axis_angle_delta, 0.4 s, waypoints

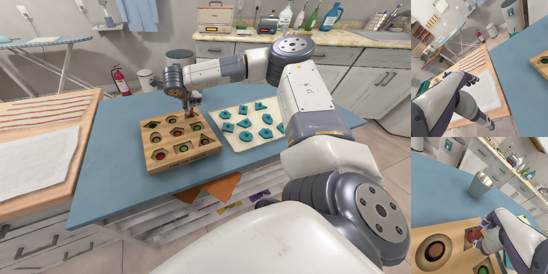R 604 -266 1006, 3 -3 -100, 59 -80 4, 11, tips 15 28 124, 16 64 125, 7 44 63, -10 43 56, -22 42 51. L 523 218 1253, 0 0 -100, -100 0 0, 96, tips 15 12 123, 21 -106 124, 4 -106 125, -13 -107 122, -28 -104 102. Base. Camera 117 -43 1393, 58 -37 -73, -53 -84 0

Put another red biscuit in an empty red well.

right position: 0.0 -0.1 -0.9; gripper: 0.0; thumb: 0.0 0.4 -0.1; index: 0.0 -0.5 -0.1; middle: 0.0 0.0 0.0; ring: 0.0 0.0 0.0; little: 0.0 0.0 0.0
left position: 0.0 0.0 0.0
base: 0.0 0.0 0.0
